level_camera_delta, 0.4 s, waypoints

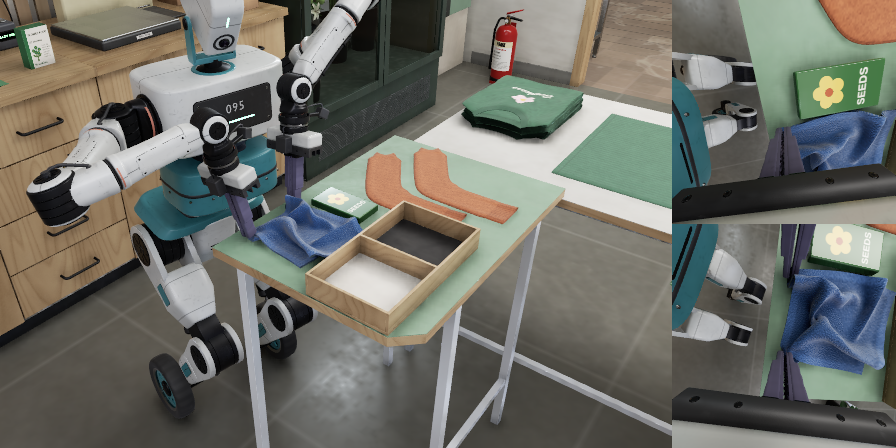R -194 760 1144, 20 98 7, 77 -11 -63, 3. L -102 762 1272, -3 98 -20, 78 -10 -61, 3. Base. Camera 777, 0 55 84, 100 1 0

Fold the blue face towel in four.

R494472495501500501497 L501470500500500501498
